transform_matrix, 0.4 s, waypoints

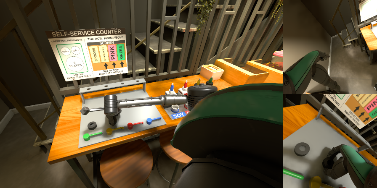R 486 -267 24, 0 0 -100, 85 -52 0, 34, tips 15 21 124, 24 70 125, 6 71 125, -10 40 61, -21 40 55. L 326 375 537, 0 0 -100, -100 0 0, 96, tips 15 12 123, 21 -106 124, 4 -106 125, -13 -107 122, -28 -104 102. Base. Head -45 36. Camera 67 -62 524, 57 -57 -59, -71 -71 1
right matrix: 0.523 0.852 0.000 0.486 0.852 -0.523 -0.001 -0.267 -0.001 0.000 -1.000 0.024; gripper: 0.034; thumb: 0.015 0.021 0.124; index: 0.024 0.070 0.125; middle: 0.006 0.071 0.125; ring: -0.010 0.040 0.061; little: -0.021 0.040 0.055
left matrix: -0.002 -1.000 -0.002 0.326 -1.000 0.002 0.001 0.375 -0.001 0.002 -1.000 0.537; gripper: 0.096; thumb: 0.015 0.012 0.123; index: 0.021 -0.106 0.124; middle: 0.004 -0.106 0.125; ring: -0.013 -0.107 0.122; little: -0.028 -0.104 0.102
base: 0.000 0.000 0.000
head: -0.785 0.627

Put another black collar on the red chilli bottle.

right matrix: 0.519 0.855 0.000 0.486 0.855 -0.519 -0.001 -0.267 -0.001 0.001 -1.000 0.028; gripper: 0.019; thumb: 0.016 0.036 0.121; index: 0.023 0.063 0.123; middle: 0.006 0.064 0.123; ring: -0.010 0.041 0.057; little: -0.021 0.041 0.052
left matrix: -0.002 -1.000 -0.002 0.325 -1.000 0.002 0.000 0.375 0.000 0.002 -1.000 0.537
